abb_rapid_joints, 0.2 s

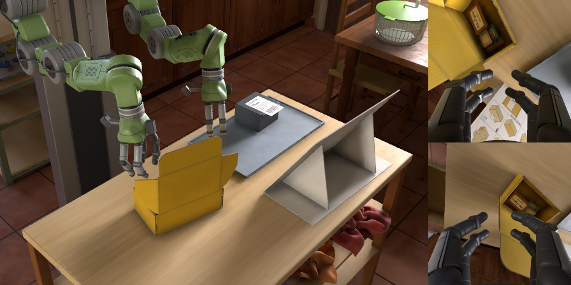R joints -6 20 72 22 54 -135 -68, 628 -124 233, 12 7 -99, -59 81 -1, 41, tips 19 -28 146, 18 28 146, -18 28 147, -18 -28 147. L joints -4 -14 85 48 50 -129 17, 567 145 205, 28 -9 -96, -78 56 -28, 31, tips 18 28 145, 18 -19 144, -18 -19 144, -18 19 145. Torso joints 745. Base. Camera 1579 -599 1068, -66 48 -59, 57 82 3
T_ROB_R: MoveAbsJ [-6.1,19.9,71.8,21.9,53.9,-135.2,-68.2], vmax, fine, tool0;
T_ROB_R: g_MoveTo 40.6;
T_ROB_R: Set_thumb [18.5,-28.1,146.4];
T_ROB_R: Set_index [18.4,28.5,146.5];
T_ROB_R: Set_middle [-18.4,28.5,146.6];
T_ROB_R: Set_ring [-18.4,-28.1,146.6];
T_ROB_L: MoveAbsJ [-4.2,-13.7,85.0,48.2,49.9,-128.5,16.8], vmax, fine, tool0;
T_ROB_L: g_MoveTo 30.8;
T_ROB_L: Set_thumb [18.4,27.7,145.5];
T_ROB_L: Set_index [18.4,-19.1,144.4];
T_ROB_L: Set_middle [-18.4,-19.2,144.4];
T_ROB_L: Set_ring [-18.4,18.8,144.6];
Set_torso [744.7];
Set_base [0.0,0.0,0.0];

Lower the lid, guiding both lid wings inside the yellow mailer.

T_ROB_R: g_MoveTo 40.7;
T_ROB_R: Set_thumb [18.8,-28.8,146.4];
T_ROB_R: Set_index [18.4,28.9,146.5];
T_ROB_R: Set_middle [-18.4,28.6,146.6];
T_ROB_R: Set_ring [-18.4,-28.4,146.6];
T_ROB_L: MoveAbsJ [-4.0,-9.5,83.7,46.4,53.2,-133.1,3.2], vmax, fine, tool0;
T_ROB_L: g_MoveTo 39.9;
T_ROB_L: Set_thumb [18.3,28.0,146.4];
T_ROB_L: Set_index [18.4,-28.3,146.6];
T_ROB_L: Set_middle [-18.4,-28.4,146.6];
T_ROB_L: Set_ring [-18.4,27.9,146.9];
Set_base [0.1,0.0,0.0];
